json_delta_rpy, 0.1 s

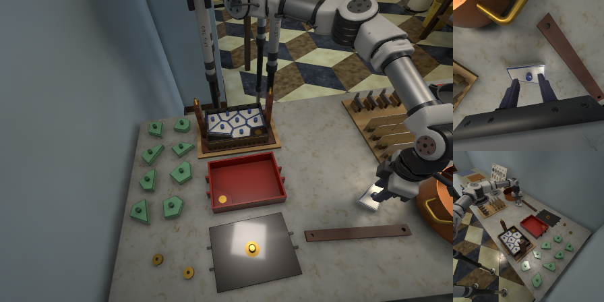R 853 289 60, 1 -1 -100, 83 -56 1, 38. Base. Camera 1039 -104 623, -56 -2 -83, 9 99 -9

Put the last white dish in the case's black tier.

{"arm": {"position": {"x": 0.2, "y": -0.1, "z": -5.8}}}
